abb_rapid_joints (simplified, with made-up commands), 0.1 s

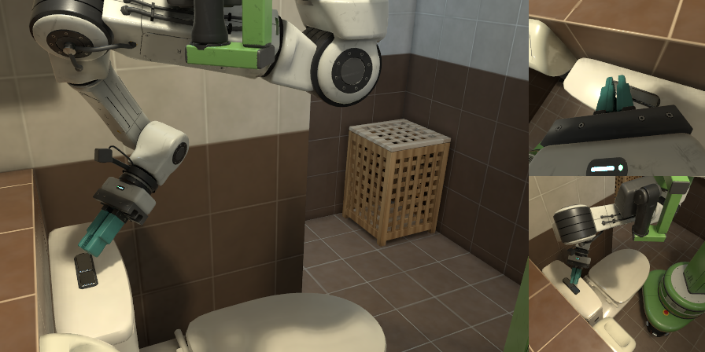R joints -40 106 134 122 -60 -96 18, 692 177 830, 22 79 -58, 97 -26 0, 8. Torso joints 336. Camera 164 741 1274, 32 -86 -40, -93 -36 1
MoveAbsJ [-39.9,106.2,133.7,121.5,-59.6,-95.9,18.0], v10, fine, tool0;
g_MoveTo 8.3;
Set_torso [335.5];

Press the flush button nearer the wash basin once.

MoveAbsJ [-37.1,105.9,130.8,123.4,-63.2,-99.7,15.5], v300, fine, tool0;
g_MoveTo 43.8;
